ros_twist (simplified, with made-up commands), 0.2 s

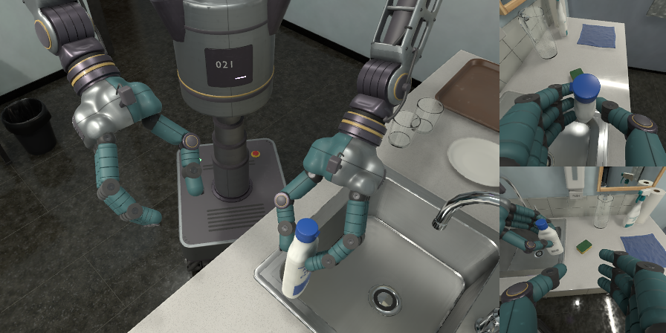R 784 -174 1213, 65 42 -64, 54 -84 0, 72, tips 0 -52 232, 37 49 235, 0 49 235, -37 49 235. L 864 74 1106, 54 -48 -69, -67 -75 0, 40, tips 0 39 232, 37 -26 233, 0 -29 234, -37 -26 234. Camera 1245 -93 1782, -67 10 -74, 15 99 0

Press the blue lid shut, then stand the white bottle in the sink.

right_twist: {linear: {x: -0.001, y: -0.002, z: -0.002}, angular: {x: 0.00, y: 0.00, z: 0.00}}
right_gripper: {position: 0.072}
right_thumb: {thumb_x: 0.000, thumb_y: 0.000, thumb_z: 0.000}
right_index: {index_x: 0.000, index_y: 0.000, index_z: 0.000}
right_middle: {middle_x: 0.000, middle_y: 0.000, middle_z: 0.000}
right_ring: {ring_x: 0.000, ring_y: 0.000, ring_z: 0.000}
left_twist: {linear: {x: -0.001, y: 0.049, z: -0.005}, angular: {x: 0.00, y: 0.00, z: 0.25}}
left_gripper: {position: 0.025}
left_thumb: {thumb_x: 0.000, thumb_y: 0.000, thumb_z: 0.000}
left_index: {index_x: 0.000, index_y: 0.000, index_z: 0.000}
left_middle: {middle_x: 0.000, middle_y: 0.000, middle_z: 0.000}
left_ring: {ring_x: 0.000, ring_y: 0.000, ring_z: 0.000}
